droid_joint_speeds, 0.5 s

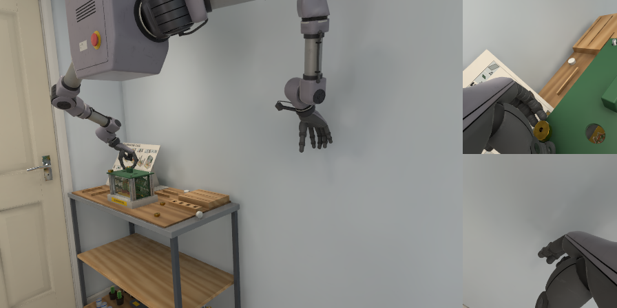R joints -65 130 103 -25 -22 154, 487 -386 318, 0 0 -100, 100 0 0, 96, tips 15 -12 123, 26 105 124, 5 106 125, -16 106 122, -40 102 103. L joints -18 60 74 97 -38 -54, 337 618 176, -2 0 -100, -95 32 1, 31, tips 16 -24 124, 23 -71 125, 5 -70 125, -12 -42 60, -27 -39 54. Torso joints 738. Base. Camera -472 -864 453, 74 66 -14, 66 -75 -4

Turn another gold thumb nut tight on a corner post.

[0.00, 0.00, 0.00, 0.00, 0.00, 0.00, 0.00, 0.000, 0.000, 0.000, 0.000, 0.000, 0.000, 0.000, 0.000, 0.000, 0.000, 0.000, 0.000, 0.000, 0.000, 0.000, -0.10, 0.01, 0.11, -0.17, 0.17, 0.33, 0.65, 0.000, -0.002, 0.000, 0.001, 0.002, 0.000, 0.000, 0.002, 0.000, 0.001, 0.003, 0.011, -0.001, 0.000, 0.006, 0.000, 0.000, 0.000, 0.000]
